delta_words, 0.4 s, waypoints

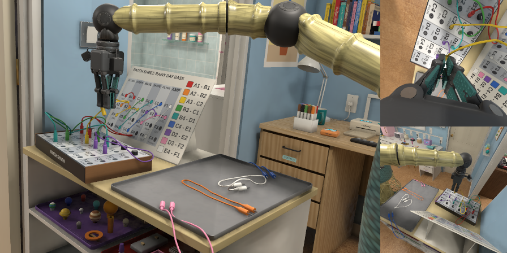R -228 205 1105, 0 100 -1, 64 1 77, 6. Base. Camera 1217, 2 23 97, 100 -8 0

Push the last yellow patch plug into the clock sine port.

R left 11 down 2 away 8 tipaway 2 tipleft 3 close 6 B500500500
